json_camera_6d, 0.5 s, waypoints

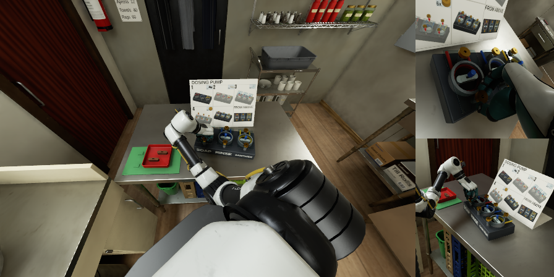R -18 3 751, 0 64 77, 84 -41 34, 19, tips 13 30 124, 24 64 125, 6 63 125, -10 42 56, -22 42 51. Base. Head -40 50. Camera 682, 0 -64 -77
{"arm": {"position": [-0.018, 0.003, 0.751], "rotation": [-0.535, -0.652, 0.538, 0.845, -0.409, 0.344], "gripper": 0.019, "thumb": [0.013, 0.030, 0.124], "index": [0.024, 0.064, 0.125], "middle": [0.006, 0.063, 0.125], "ring": [-0.010, 0.042, 0.056], "little": [-0.022, 0.042, 0.051]}, "base": [0.000, 0.000, 0.000], "head": [-0.698, 0.872]}

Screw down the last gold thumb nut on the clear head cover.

{"arm": {"position": [-0.018, 0.002, 0.751], "rotation": [-0.984, -0.140, 0.110, 0.178, -0.755, 0.631], "gripper": 0.034, "thumb": [0.015, 0.022, 0.124], "index": [0.024, 0.070, 0.125], "middle": [0.006, 0.072, 0.125], "ring": [-0.010, 0.039, 0.060], "little": [-0.021, 0.039, 0.057]}, "base": [0.000, 0.000, 0.000], "head": [-0.697, 0.872]}
